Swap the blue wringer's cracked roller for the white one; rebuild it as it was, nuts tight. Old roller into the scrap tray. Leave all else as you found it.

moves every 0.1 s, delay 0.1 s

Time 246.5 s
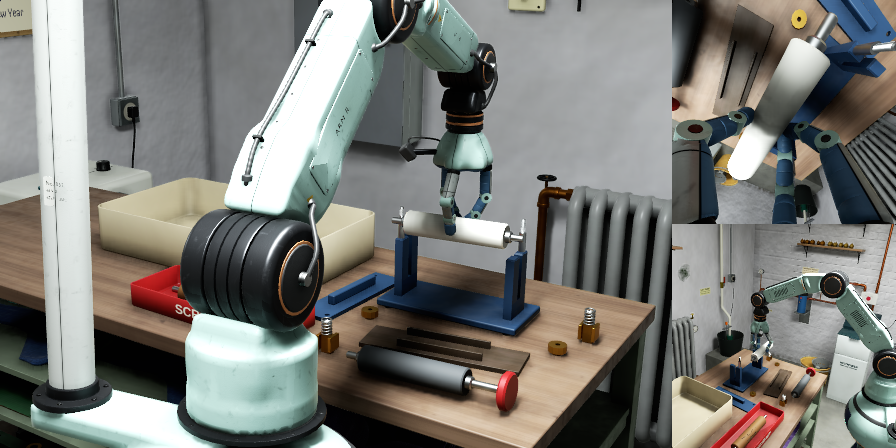C517 R552611617500600499548501588022t500456646i504504646m495504646e511526544

R512483542501502500500
R509510530501503500500
R504532516
R501535507501501500500
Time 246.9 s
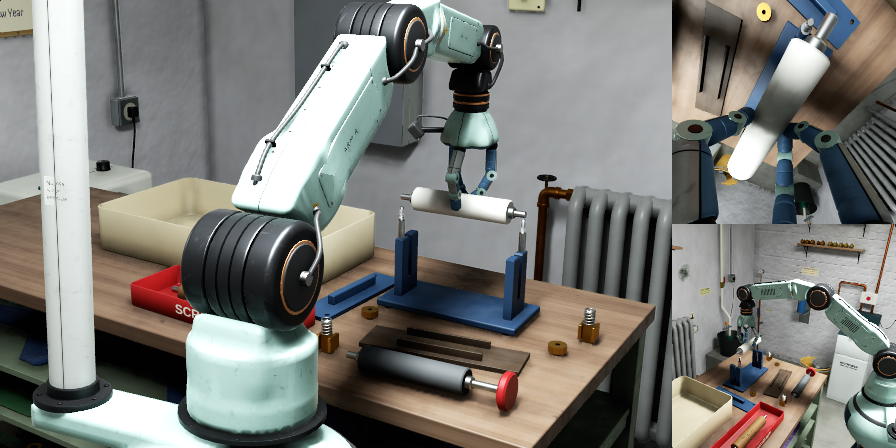C517 R555612630500600499551501586022t500456646i504504646m495504646e515538553

R500526501501501500500
R500513499
hold
hold
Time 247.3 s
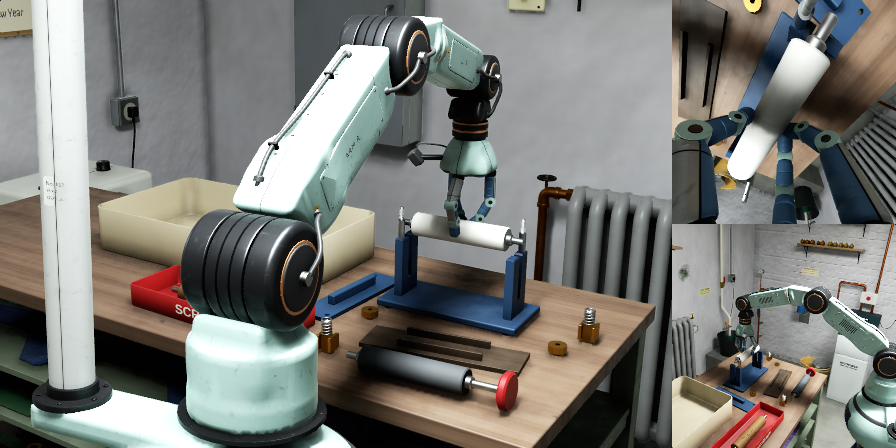C517 R555622631500600500552500586022t500456646i504504646m495504646e516542556

hold
R500503500
R500507500
R500508499
R500507499
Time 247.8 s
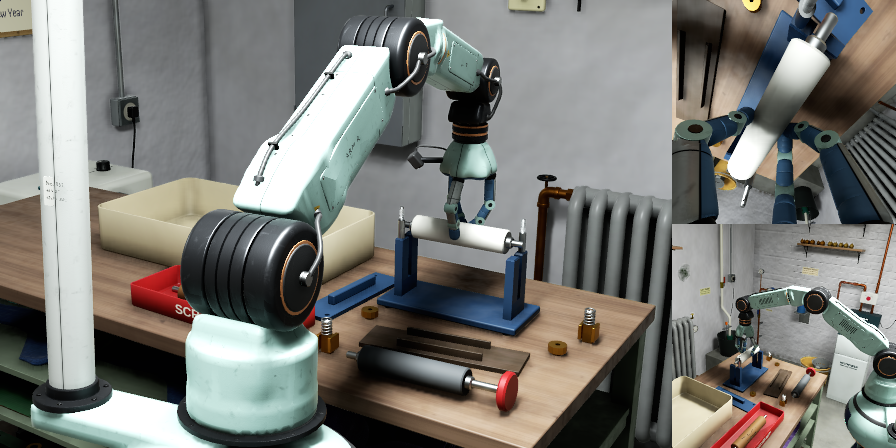C517 R555623631500600500552500586022t500456646i504504646m495504646e516542556

R500508500
R500508500
R500507500
R500507500
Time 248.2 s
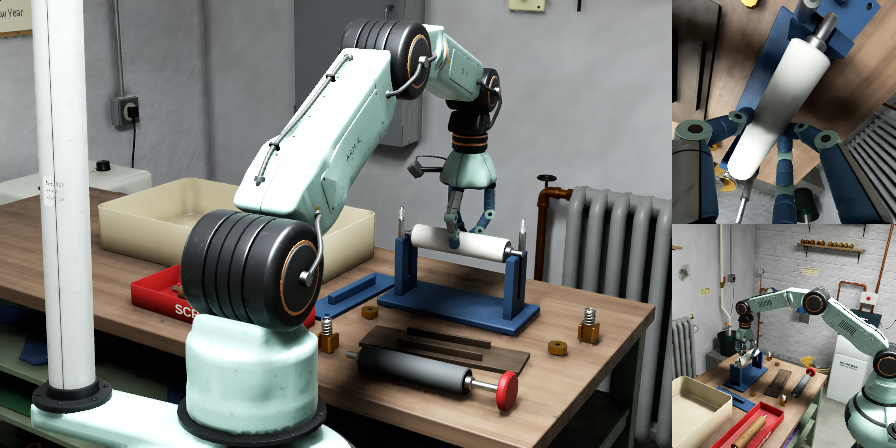C517 R555627631500600500552500586022t500456646i504504646m495504646e516544556

R500509499
R499511499
R499516500
R500521500
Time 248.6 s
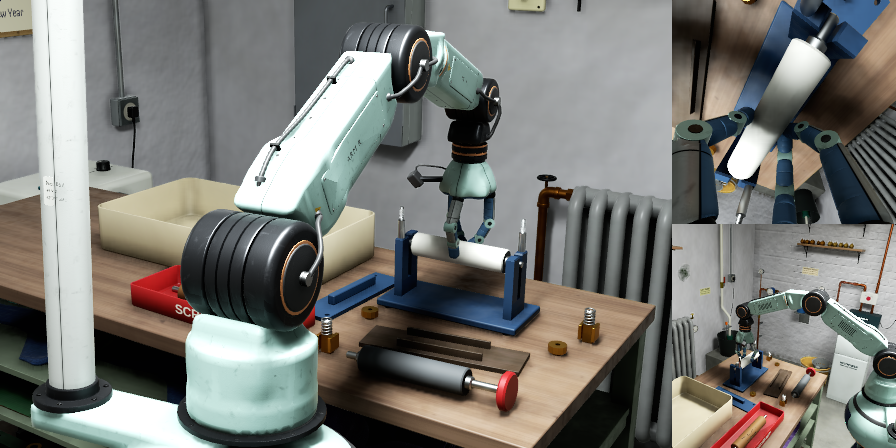C517 R555633631500600500552500586022t500456646i504504646m495504646e517546557

R500523499
R500522499
R500518500
R500512500
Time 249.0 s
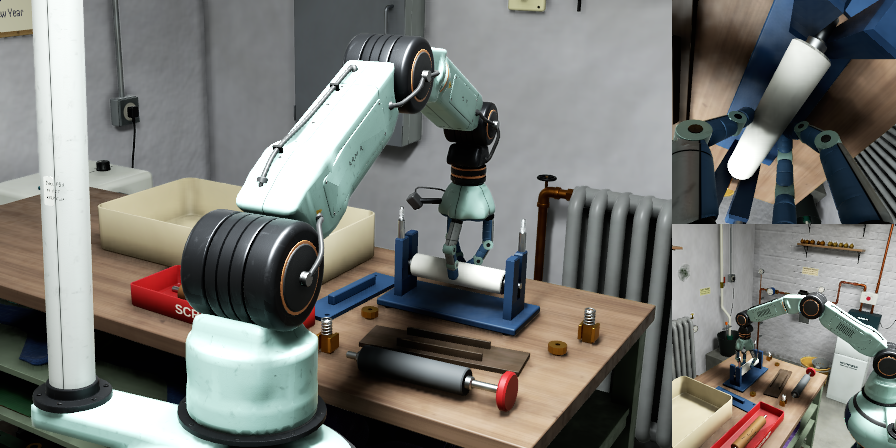C517 R555642631500600500552500586022t500456645i504504646m495504646e518549559

R499506500
hold
R500500499
hold
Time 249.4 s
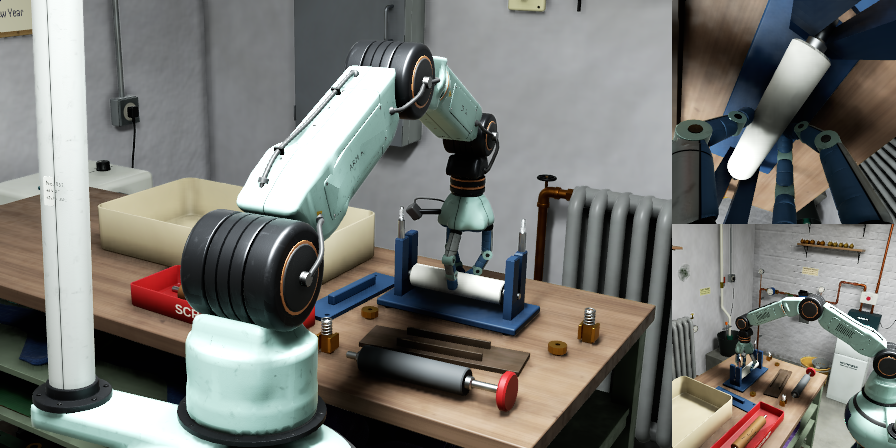C517 R555645631500600500552500586022t500456645i504504646m495504646e518551560

R500501500t500533489i466479466m534479466
Rt500512498i486492491m514492491
Rt500499500i501500500m499500500
R500500501t500497500i502501500m498501500
R501498501t500495500i504502499m496502499
R500489500t500484501i524512500m477512500
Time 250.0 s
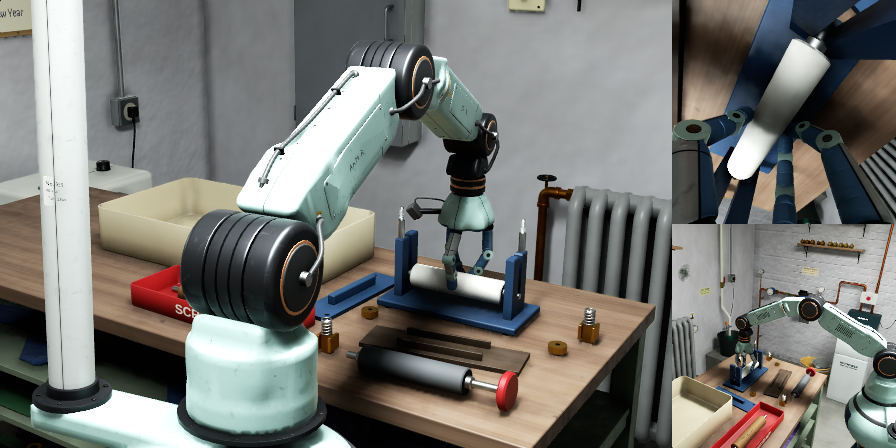C517 R555645631500600500552500586027t500453646i506506647m493506647e518551560

R499478498t500472500i538520500m463520500
R497469491t500482500
R495467482t500495500
R491477468t500508500
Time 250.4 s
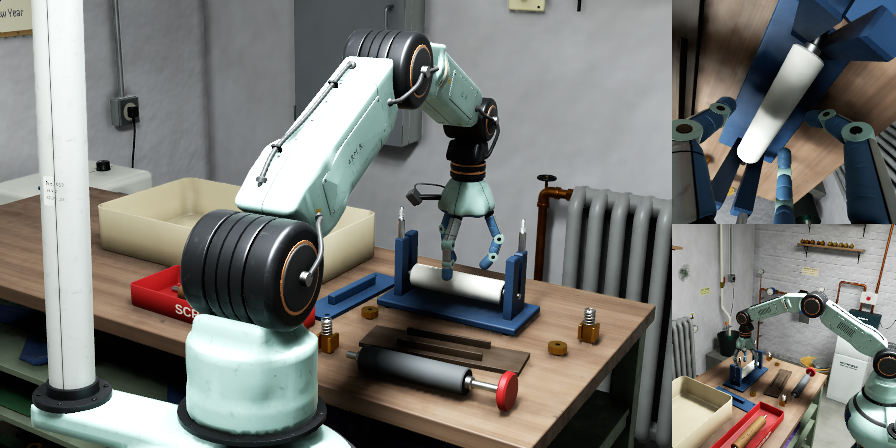C517 R555637629500600500552500586086t500430646i536521647m464521648e517545557

R487490456499501499500t500510501
R485497451t500510500m498501500
R485498451t500510500m499500500
R485499451499500500500t500508500
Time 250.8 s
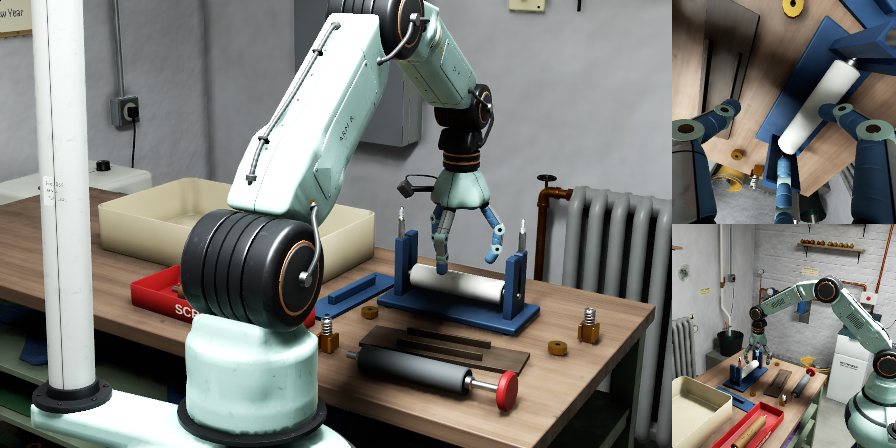C517 R550631612501600500552499585093t500440647i545526646m456526647e512527545

R485500451
R484500450
R485500451498500500500
R485500452
